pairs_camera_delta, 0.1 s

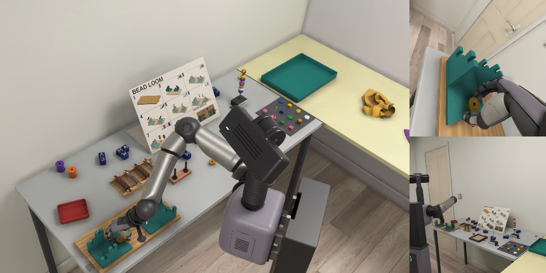R -299 363 1594, -6 73 68, -99 -10 2, 34, tips 13 16 104, 20 63 105, 6 63 105, -8 34 54. Base. Camera 2210, 7 -73 -68

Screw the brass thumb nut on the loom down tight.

position x=+2 y=+1 z=+0 rotation rx=+1.9 ry=-24.4 rz=-22.9 thumb thumb_x=+1 thumb_y=+0 thumb_z=+0 index index_x=-1 index_y=+0 index_z=+0 middle middle_x=+0 middle_y=+0 middle_z=+0 ring ring_x=+0 ring_y=+0 ring_z=+1 | base forward=+0 left=+0 turn_left=+0.0
